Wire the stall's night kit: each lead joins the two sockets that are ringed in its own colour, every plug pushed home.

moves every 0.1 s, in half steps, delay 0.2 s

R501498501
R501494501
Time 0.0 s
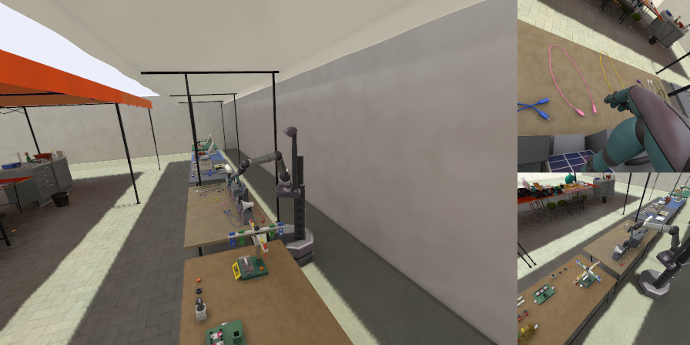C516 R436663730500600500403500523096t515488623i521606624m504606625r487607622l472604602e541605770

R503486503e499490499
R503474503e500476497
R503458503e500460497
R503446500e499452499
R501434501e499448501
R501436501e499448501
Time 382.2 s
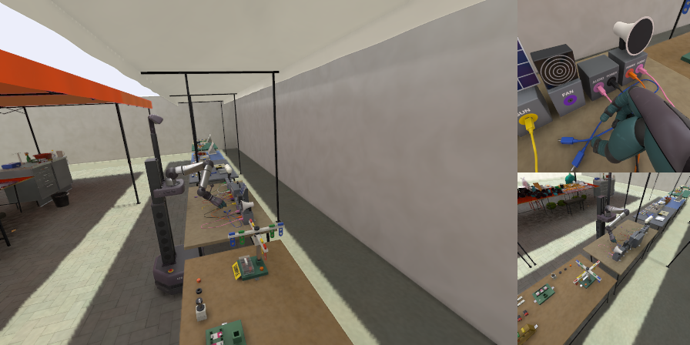C516 R412697693532581550584500446015t515526624i515568625m507543574r490540566l479539560e372616758

R503526517501476499500
R503528517501486499500
R502522513
hold
R499502501
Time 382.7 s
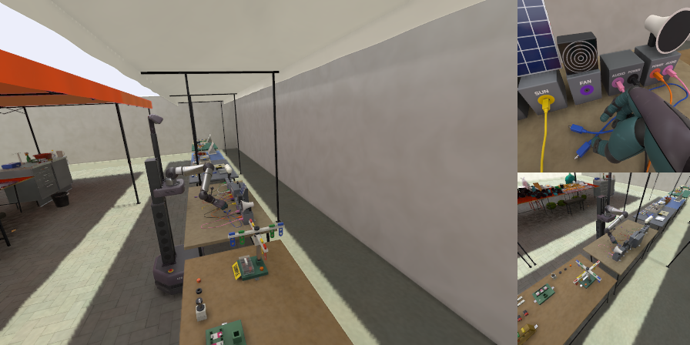C516 R412702697520580557594500467015t515526624i515568625m507543574r490540566l479539560e374622752

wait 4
R499498501
hold
hold
R503506508
R509514517
R519524529e496516524
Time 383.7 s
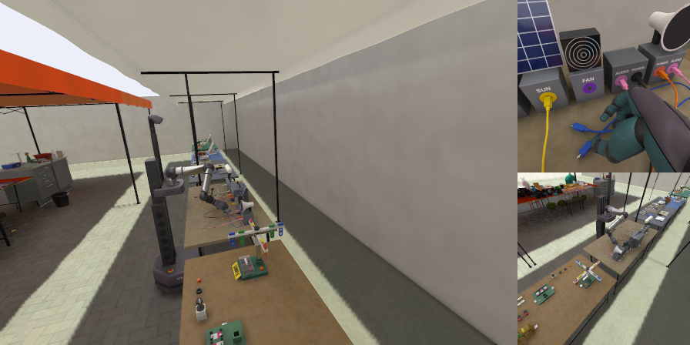C516 R413704698520580557595500467015t515526624i515568625m507543574r490540566l479539560e374623752

R525532537
R528536540500498500500
R525534537
R519534529
R512532522
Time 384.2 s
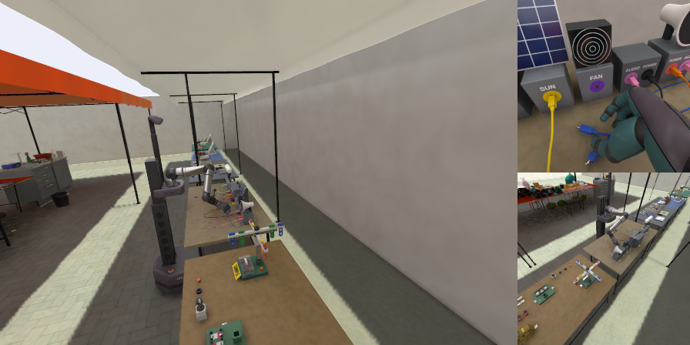C516 R417709704519580557595500468015t515526624i515568625m507543574r490540566l479539559e373626756

R508528515
R502522510
R500512506
hold
hold
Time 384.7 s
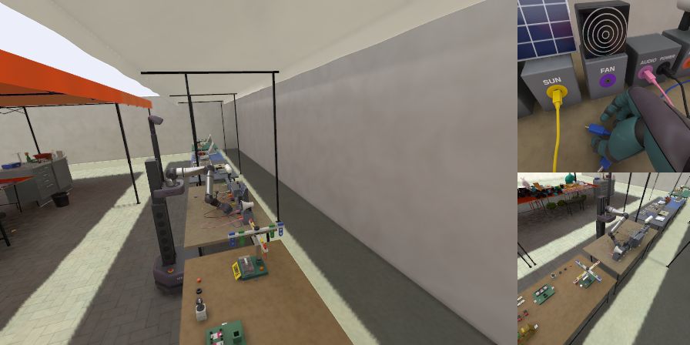C516 R420716709519580557595500468015t515526624i515568625m507543574r490540566l479539559e373629758

Rt500508498i501492498m500500499r500500499l500500499
Rt502517495i503482495m500500497r500500497l501500497
Rt502526491i504475491
Rt502521492i503480492m500500497r500500497l501501497
Rt501512497i502489497m500500497r500500497l501501497
